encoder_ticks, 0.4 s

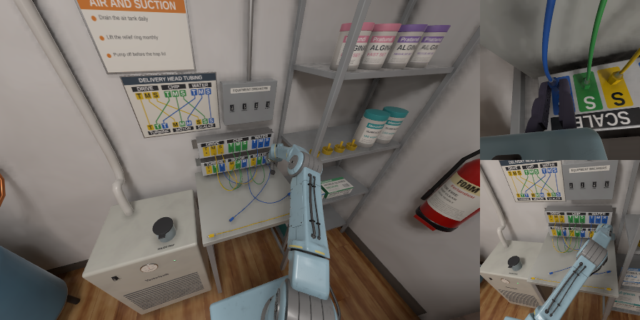R joints 33 68 26 56 -28 35 -24, 792 -261 75, 53 0 -85, 1 100 1, 13. Torso joints 532. Camera 24 160 735, 77 -23 -59, -29 -96 0
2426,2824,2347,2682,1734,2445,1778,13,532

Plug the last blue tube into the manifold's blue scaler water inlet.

2403,2855,2346,2606,1729,2491,1758,0,532
